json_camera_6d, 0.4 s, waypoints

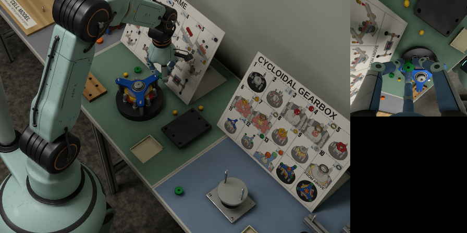R -40 -141 1505, 1 60 80, -79 50 -37, 19, tips 0 -18 146, 15 8 146, -16 9 147. Base. Camera 1265, 0 -59 -81
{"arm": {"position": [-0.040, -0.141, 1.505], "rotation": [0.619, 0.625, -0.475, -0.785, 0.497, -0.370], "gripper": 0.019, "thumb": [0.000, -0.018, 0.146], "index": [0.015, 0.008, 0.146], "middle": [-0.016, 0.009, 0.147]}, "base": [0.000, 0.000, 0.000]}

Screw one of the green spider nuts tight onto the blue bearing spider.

{"arm": {"position": [-0.068, -0.166, 1.530], "rotation": [0.716, 0.564, -0.411, -0.698, 0.575, -0.427], "gripper": 0.006, "thumb": [0.000, -0.007, 0.141], "index": [0.002, 0.002, 0.139], "middle": [-0.002, 0.000, 0.139]}, "base": [0.000, 0.000, 0.000]}
